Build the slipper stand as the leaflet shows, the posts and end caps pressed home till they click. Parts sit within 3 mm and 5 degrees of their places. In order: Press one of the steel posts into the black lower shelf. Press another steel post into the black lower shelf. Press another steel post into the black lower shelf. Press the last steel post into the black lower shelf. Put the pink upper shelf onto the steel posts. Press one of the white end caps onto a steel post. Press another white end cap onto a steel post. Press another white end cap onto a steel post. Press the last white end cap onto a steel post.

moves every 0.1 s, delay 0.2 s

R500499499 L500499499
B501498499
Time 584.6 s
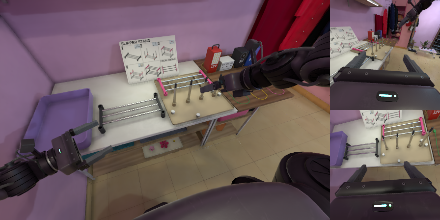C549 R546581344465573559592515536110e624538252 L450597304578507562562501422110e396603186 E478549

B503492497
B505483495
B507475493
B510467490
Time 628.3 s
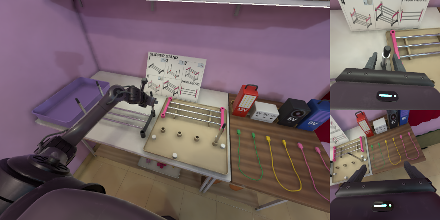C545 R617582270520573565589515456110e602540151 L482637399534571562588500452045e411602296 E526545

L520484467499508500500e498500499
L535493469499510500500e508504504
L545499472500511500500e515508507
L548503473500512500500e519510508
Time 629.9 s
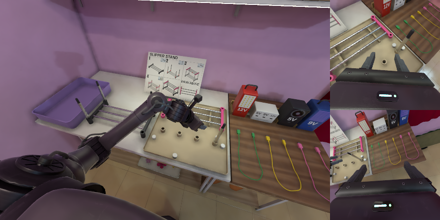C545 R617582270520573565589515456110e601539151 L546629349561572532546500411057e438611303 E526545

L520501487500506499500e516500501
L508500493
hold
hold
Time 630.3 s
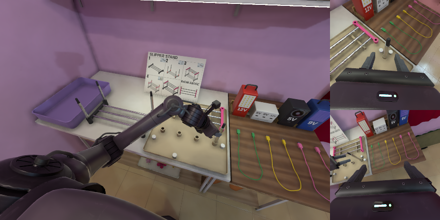C545 R617582270520573565589515456110e601539151 L560629340565572524534500406057e448611304 E526545

L499499500
L500500500500500500478
L506507502
L513515505
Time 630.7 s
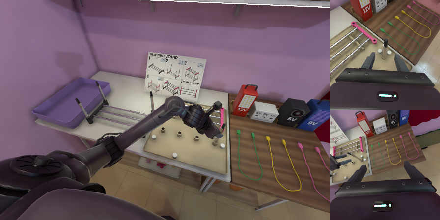C545 R617582271520573565589515456110e601540151 L561629340565572524534500406057e449611304 E526545

L518521507
L520523508500500500500
L519521507
L514516505
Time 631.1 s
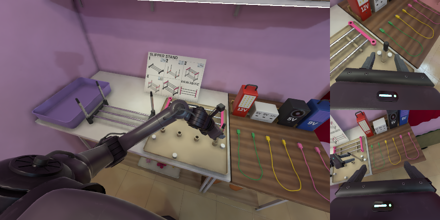C545 R617582271520573565589515456110e601539151 L566636342565572523534500406049e452611304 E526545

L507508503
hold
hold
hold
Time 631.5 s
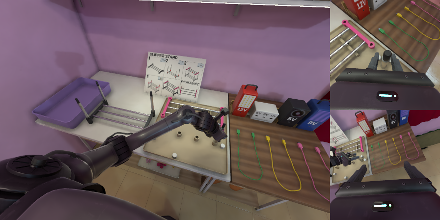C545 R617583270520573565589515456110e601539151 L573643344565573523534500406035e456611304 E526545

hold
L498500500
hold
L498499500
hold
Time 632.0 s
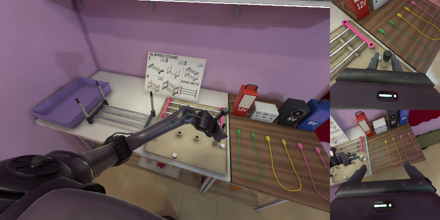C545 R617582270520573565589515456110e601539151 L573643344565572523534500406035e456611304 E526545

hold
hold
L499499499500500500466
hold
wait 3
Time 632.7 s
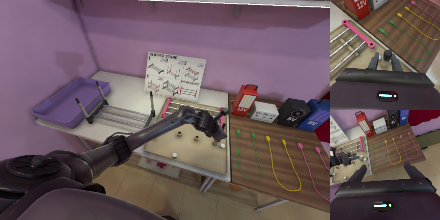C545 R617582270520573565589515456110e601539151 L573643344565572523534500406027e456611304 E526545

hold
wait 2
L498489500
L498478500
L497467499e510495504
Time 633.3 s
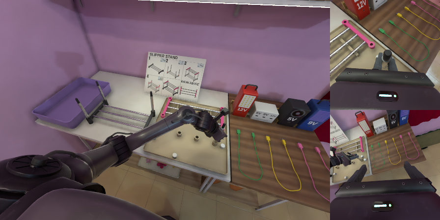C545 R617582270520573565589515456110e601539151 L573643344565572523534500406015e456611304 E526545

L493461499e509495504
L476471499500499500500e493499503
L458486499500498500500e475504498
L448495499499498500500e464506494
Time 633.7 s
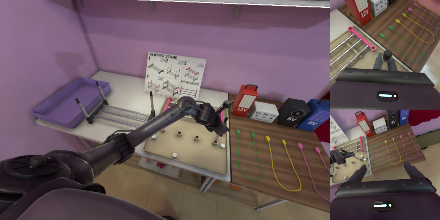C545 R617583270520573565589515456110e601539151 L571630344565572524534500406015e458609306 E526545

L446498499499498500500e460504492
L446501498500497500500e458503490
L447501498500497500500e457500488
L447501499500498500500e457497486
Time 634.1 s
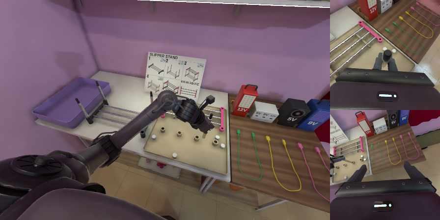C545 R617582271520573565589515456110e601540151 L551626344564572526537500407015e444611304 E526545

L446501499500498500500e450488487
L446501498500497501500e445479488
L446500498
L447501499499498500500
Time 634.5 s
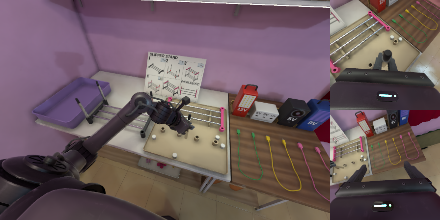C545 R617582271520573565589515456110e601539151 L528627344563572528541500409015e422609298 E526545

L448501499499497500500e456479471
L448500498500497500500e462481466
L448500498500498500500e469485462
L450500499500498500500e479493460
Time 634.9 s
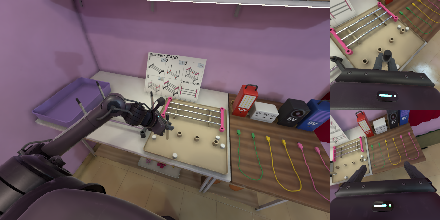C545 R618583271520573565589515456110e602539151 L505627344562573530545500411015e400599287 E526545

L453500499500498500500e488500462
L463501499500498500500
L475501499500498501500
L488500500
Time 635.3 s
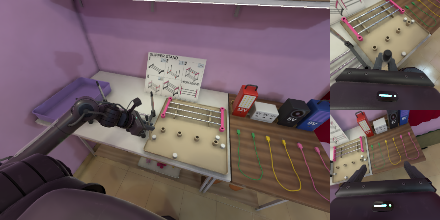C545 R618582271520573565589515456110e602540151 L483627343561572532547499412015e390595270 E526545

L496500500
hold
hold
hold
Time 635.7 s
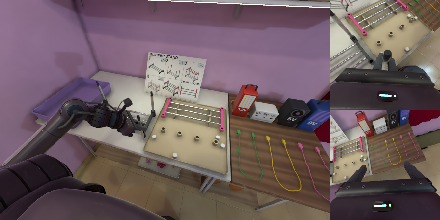C545 R618582271520573565589515456110e602540152 L476627343560573533549500413015e390596265 E526545

hold
hold
L501500499
hold
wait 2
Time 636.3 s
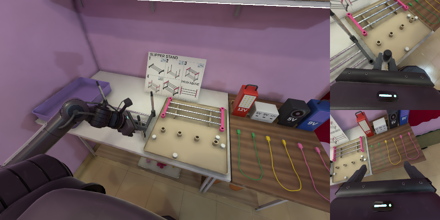C545 R618582271520573565589515456110e602540151 L476627343560573533549500413015e390596265 E526545

L498499506
L496500514
L494501524
L493502529
L493503526
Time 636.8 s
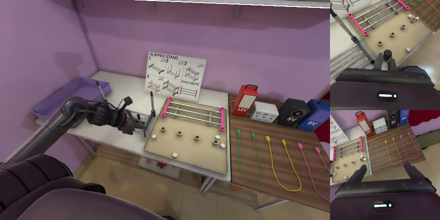C545 R618582271520573565589515456110e602540152 L476627346560573533549500413015e390595268 E526545

L495505519
L497509510
L498511503
L499507499
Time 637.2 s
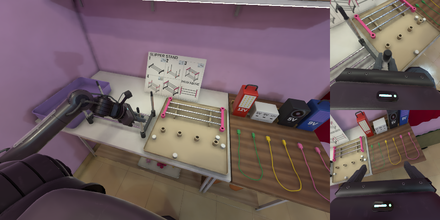C545 R618582271520573565589515456110e602540151 L473629357560573533549500413015e390592275 E526545

hold
L500499499
hold
hold
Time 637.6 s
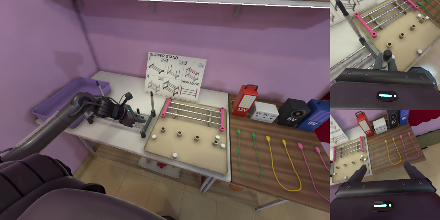C545 R618582271520573565589515456110e602540151 L473633359560573533549500413015e390592275 E526545

L500500499
L500501500
L500503500
L499504499
L499508498
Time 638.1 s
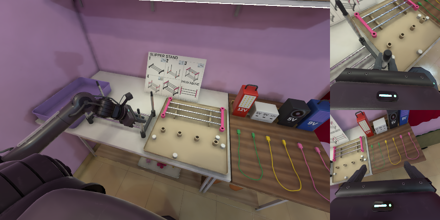C545 R618582271520573565589515456110e602540151 L473633359560573533549500413015e390592275 E526545

L500512499
L500513499
L500513499
L500513499
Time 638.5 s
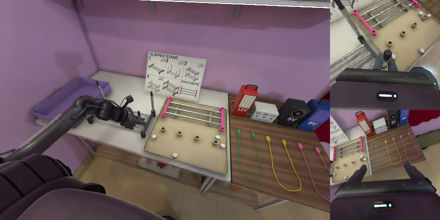C545 R618582271520573565589515456110e602540151 L473638359560573533549500413015e390593275 E526545

L499517499
L499518499
hold
L499518499
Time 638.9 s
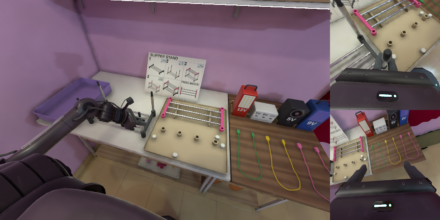C545 R618583271520573565589515456110e602540153 L473639361561571535549501413015e391594276 E526545

hold
L499516499
L499509499
L499502499498500502529
L500500499
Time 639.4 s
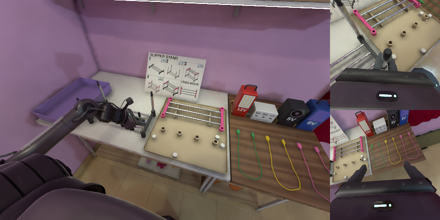C545 R618583271520573565589515456110e602540153 L473639360561571535549500413015e391594275 E526545

hold
hold
hold
hold
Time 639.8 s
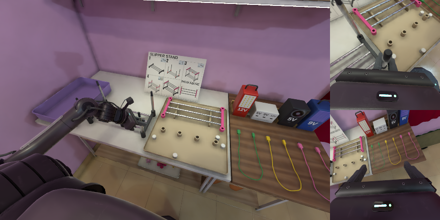C545 R618582271520573565589515456110e602540152 L473639359560572534549500413020e391594274 E526545

L499499499
hold
hold
hold
L493492495
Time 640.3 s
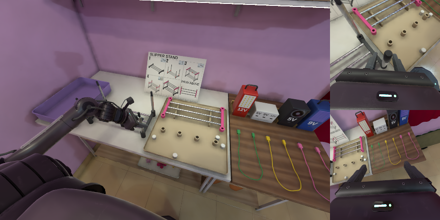C545 R618582271520573565589515456110e602540151 L473639359560573533549500413044e390594274 E526545

L486483491
L479474485e495499483
L476468481500500499486
L485476478498495498500
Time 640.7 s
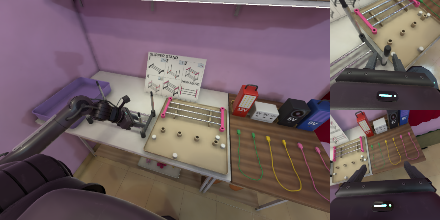C545 R618582271520573565589515456110e602540151 L469634356560573534549500413044e389592271 E526545

L497488477495490496500
L507497478494487495500
L513503479494485495500
L517506481494484494500
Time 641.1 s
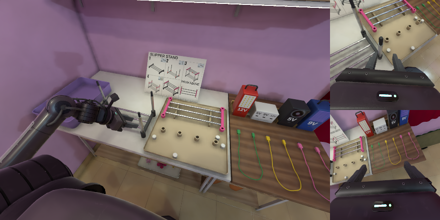C545 R618582271520573565589515456110e602540152 L464626348560572536556495417044e389595261 E526545

L519507484493485494500
L519507490493485494500
L518506496494485494500
L517506501494485494500
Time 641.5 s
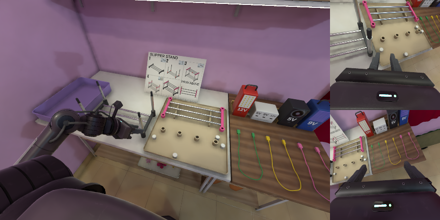C545 R618582271520573565589515456110e602540152 L472628340556571543574480436030e393601253 E526545

L516505505494485494500
L516506507494485494500
L517506510494485494500
L518506512493485494500
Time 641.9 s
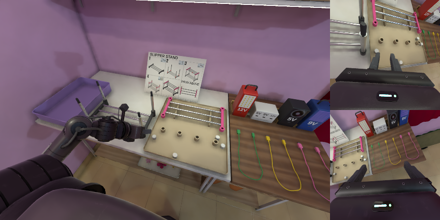C545 R618582271520573565589515456110e602540152 L480631341551570549585468458030e396605253 E526545

L519506512493485494500
L519506513494484494500e521517516
L519507513494484495500e525518514
L520506513494485495500
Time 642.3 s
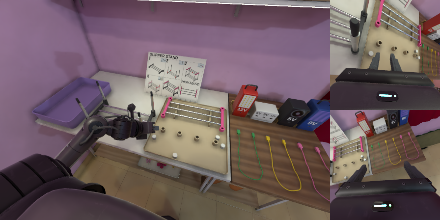C545 R618582271520573565589515456110e602540151 L488634347545571553588457483030e402610261 E526545

L521506513494485494500
L521506515494485494500
L522506516494485494500
L523506518494485494500
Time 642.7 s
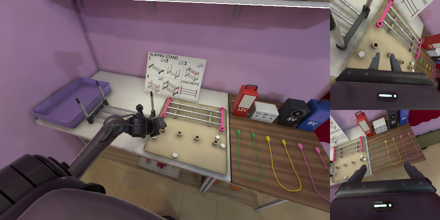C545 R618583271520573565589515456110e602540151 L498638353538573556586449508030e414618268 E526545

L524507519494485494500
L526507521494485494500
L527506523494485494500
L528506524494485494500
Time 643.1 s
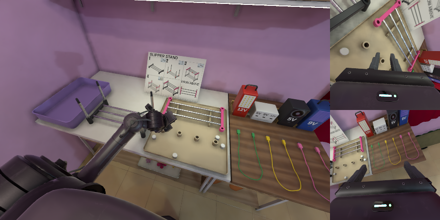C545 R618583271520573565589515456110e602540151 L509641362532576557576444533030e426622275 E526545

L529506525494484494500
L529506525494484494500
L529506525494485494500
L529506525494485494500
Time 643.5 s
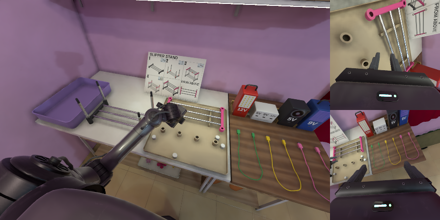C545 R617583271520573565589515456110e601539151 L522644373524579556560442555030e440622286 E526545

L529506525494485494500
L528506524494485494500
L526505523495486494500
L520504518496489495500
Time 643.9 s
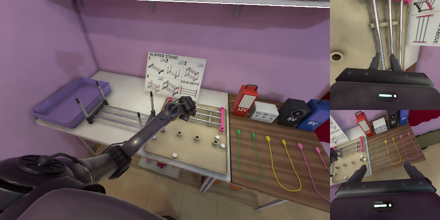C545 R617583270520573565589515456110e601539151 L535648384518583553540445573030e455617297 E526545

L513502511497493497500
L505501505499497498500
hold
hold
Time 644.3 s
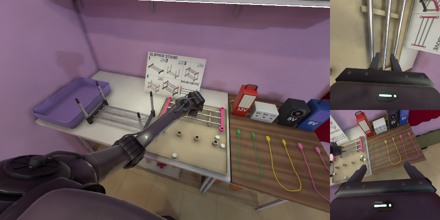C545 R617583270520573565589515456110e601539151 L544649391515585550526448581030e468610303 E526545

L499499500
L500501500
L501506504
L501513508
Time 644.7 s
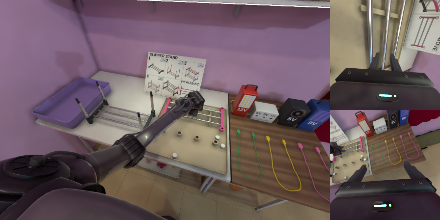C545 R617582270520573565589515456110e601539151 L544650391516585550525447581030e468609303 E526545

L502517511
L502519511
L502516510
L501513508
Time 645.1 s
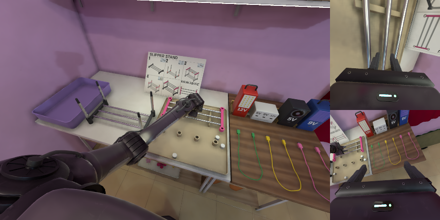C545 R617583270520573565589515456110e601539151 L545656395516585550525447581030e470607305 E526545

L500507505
hold
hold
hold
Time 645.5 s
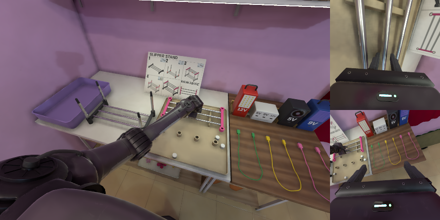C545 R617583270520573565589515456110e601539151 L546662398516585550525447581030e474604306 E526545

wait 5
L498499500500500500470
hold
hold
hold
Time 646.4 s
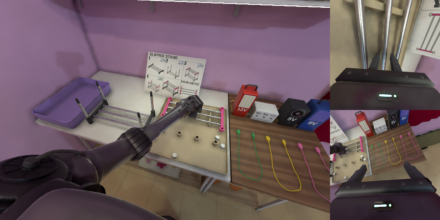C545 R617583270520573565589515456110e601539151 L546661398516585550525447581029e474604307 E526545

hold
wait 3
L499489499
L499477499
L499463501
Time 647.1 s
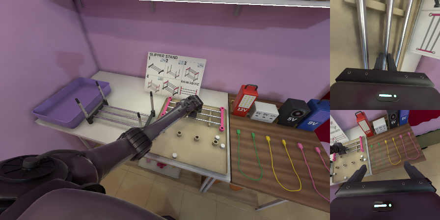C545 R617583270520573565589515456110e601539151 L546662398516585550525447581012e474604307 E526545

L498454504
L498450512
L498450519
L498450522
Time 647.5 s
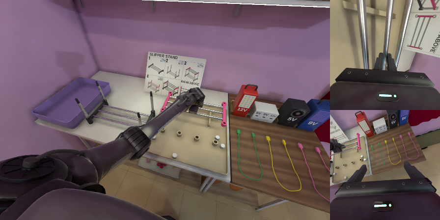C545 R617582270520573565589515456110e601539150 L546648399516585550526447581012e473603308 E526545

L496451522
L491451520
L485452518
L473458513501499500500
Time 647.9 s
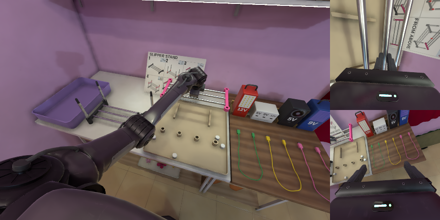C545 R617583270520573565589515456110e601539150 L545626409516585550526448581012e477592314 E526545

L461466506
L453478498
L449488493
L448496489
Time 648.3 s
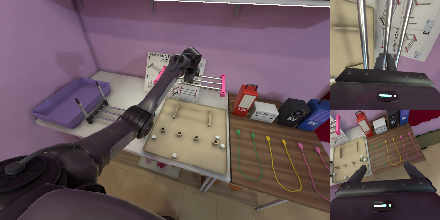C545 R617583270520573565589515456110e600539150 L534608415515585551525447581012e475588318 E526545

L447500487
L448501486
L448501486
L448501486
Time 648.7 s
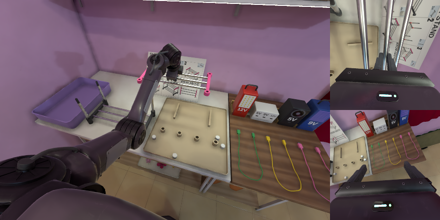C545 R617582270520573565589515456110e601539150 L512605411516585551525447581012e468599312 E526545

L448501486
L448500486e502512487
L448500486499499500500
L449501486
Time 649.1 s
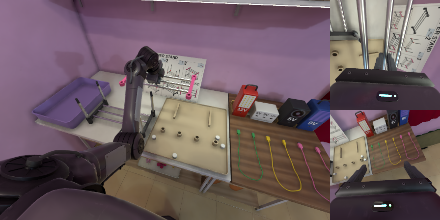C545 R617582270520573565589515456110e601539150 L489606405516585551525447581012e468607306 E526545

L448501486
L448500486
L448499486
L448500486
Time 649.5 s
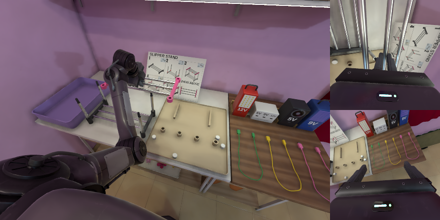C545 R617582270520573565589515456110e601539151 L466606400515585550525447581012e470609302 E526545

L450500487
L457500488
L465502490
L475507493
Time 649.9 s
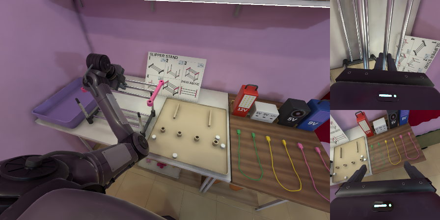C545 R617582270520573565589515456110e601539151 L443607394516585550525447581012e471607305 E526545

L485512496
L493515498
L497515498
L499509498
